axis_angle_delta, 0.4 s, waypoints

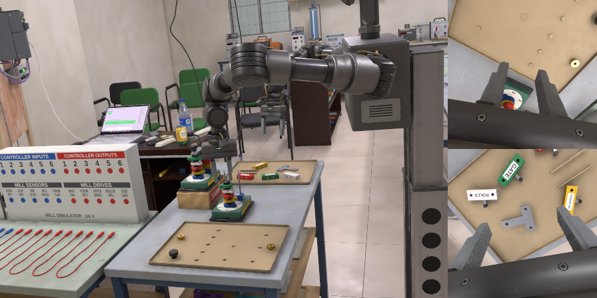R 441 -406 197, 9 16 -98, 88 -48 0, 86. L 550 250 227, 0 0 -100, 99 16 0, 36. Base. Camera 230 1700 746, 20 -94 -27, -98 -17 -12

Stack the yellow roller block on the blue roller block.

right position: 1.3 -1.8 -3.0; rotation: -0.34 0.11 0.93 18.7
left position: 0.1 -0.1 0.0; rotation: 0.42 -0.90 -0.14 0.1
base: 0.0 0.0 0.0
